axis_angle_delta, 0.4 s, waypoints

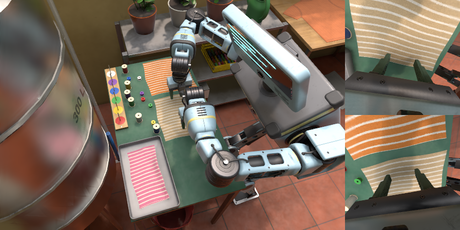R 408 -270 42, 0 0 -100, -100 1 0, 64. L 403 -89 43, -1 0 -100, -100 0 1, 64. Base. Camera 647 459 983, -15 -54 -82, -96 27 0

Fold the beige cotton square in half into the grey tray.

right position: 0.2 0.0 -3.1; rotation: -0.35 -0.92 -0.19 0.1
left position: 0.5 0.0 -3.1; rotation: -0.87 -0.49 -0.06 0.1
base: 0.0 0.0 0.0
